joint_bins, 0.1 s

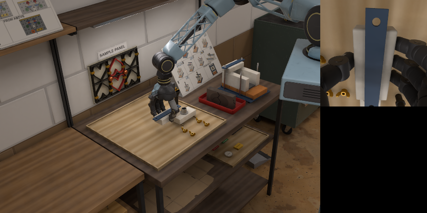R joints 43 84 51 95 -87 51 69, 721 -74 97, 1 0 -100, 94 -34 1, 50, tips 0 -38 175, 30 35 178, 0 35 178, -30 36 178. Torso joints 856. Base. Camera 59 1307 1052, 38 -77 -51, -91 -42 -5

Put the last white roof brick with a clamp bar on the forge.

135 123 127 134 130 126 125 59 128 128 128 128 128 128 128 128 128 128 128 128 126 128 128 128
